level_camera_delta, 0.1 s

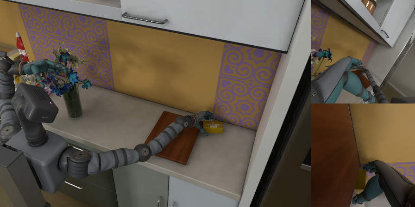R 277 1045 1082, 72 69 -1, 21 -21 95, 90, tips 15 -6 124, 21 99 125, 4 99 125, -13 100 121, -28 97 106. L -437 652 978, 75 35 -56, -65 28 -70, 96, tips 15 12 123, 21 -106 124, 4 -106 125, -13 -107 122, -28 -104 102. Camera 1070, 0 63 77, 100 0 0

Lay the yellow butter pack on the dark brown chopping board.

R500500500500500500492t500506500i500494500m500495500r500493500l500485504 L500500500500500500500
